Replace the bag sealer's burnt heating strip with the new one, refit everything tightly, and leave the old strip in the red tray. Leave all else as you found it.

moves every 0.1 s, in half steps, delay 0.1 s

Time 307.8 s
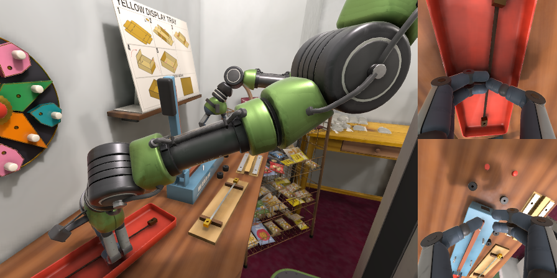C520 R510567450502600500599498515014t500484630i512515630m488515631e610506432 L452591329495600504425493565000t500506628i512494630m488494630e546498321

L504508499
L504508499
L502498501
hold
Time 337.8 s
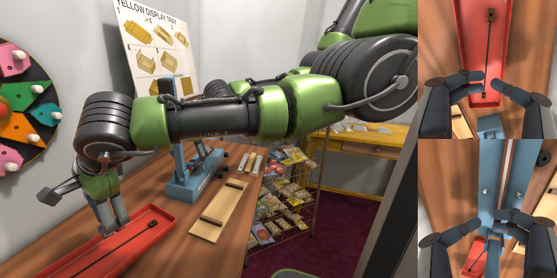C520 R484572392487599501598513482018t500482630i512517630m488515630e588499416 L452573329495600504425493565009t500514629i512487631m488487631e553501322

R506490500
R509486502
R512470511m500514504
R517456528500502500500m500510502
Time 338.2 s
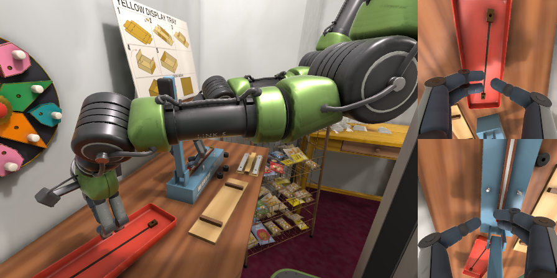C520 R483570392487599502597513482024t500481630i512517630m488527638e588500416 L452573329495600504425493565009t500514629i512487631m488487631e553501322

R525460570499508496500m500496496
R534476609496514495500m500487493
R541494640496516493500m500486493
R547500651496518493500m500490495
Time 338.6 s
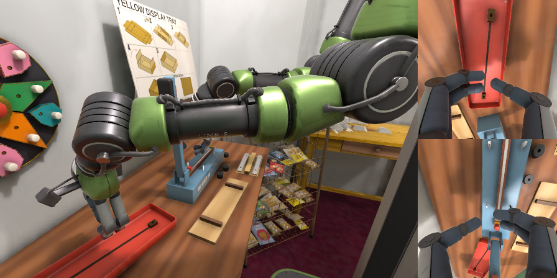C520 R488564405489599502597511477023t500481630i512517630m488525634e594502420 L452573329495600505425493565009t500514629i512487631m488487631e553501322

R547504653495518491500
R549508652495520491500
R547514651495520491500
R546524649496520493500
